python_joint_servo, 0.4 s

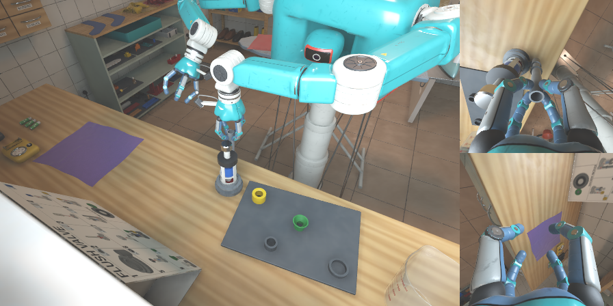R joints 60 72 -67 129 44 -71 114, 478 -278 198, 62 1 -79, 64 -58 50, 55, tips 0 -35 123, 35 0 123, 0 34 123, -34 0 123. L joints 86 14 -76 73 -94 85 -20, 453 -33 162, 1 0 -100, -9 -100 0, 16, tips 0 15 122, 15 0 122, 0 -15 122, -15 0 122. Torso joints 594. Camera 843 444 677, -45 -56 -69, -76 65 -3
right.servo_j([1.049, 1.263, -1.162, 2.247, 0.774, -1.239, 1.983])
right.gripper.move(0.055)
right.move_thumb(0.000, -0.035, 0.123)
right.move_index(0.035, 0.000, 0.123)
right.move_middle(0.000, 0.034, 0.123)
right.move_ring(-0.034, 0.000, 0.123)
left.servo_j([1.497, 0.245, -1.329, 1.277, -1.645, 1.487, -0.348])
left.gripper.move(0.016)
left.move_thumb(0.000, 0.015, 0.122)
left.move_index(0.015, 0.000, 0.122)
left.move_middle(0.000, -0.015, 0.122)
left.move_ring(-0.015, 0.000, 0.122)
torso.move(0.594)

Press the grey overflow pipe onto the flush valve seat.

right.servo_j([1.050, 1.261, -1.162, 2.243, 0.777, -1.237, 1.980])
right.move_thumb(0.000, -0.035, 0.122)
left.servo_j([1.482, 0.238, -1.341, 1.262, -1.655, 1.472, -0.357])
left.gripper.move(0.000)
left.move_thumb(0.000, -0.006, 0.108)
left.move_index(-0.015, -0.001, 0.101)
left.move_middle(0.000, 0.015, 0.100)
left.move_ring(0.014, -0.001, 0.101)
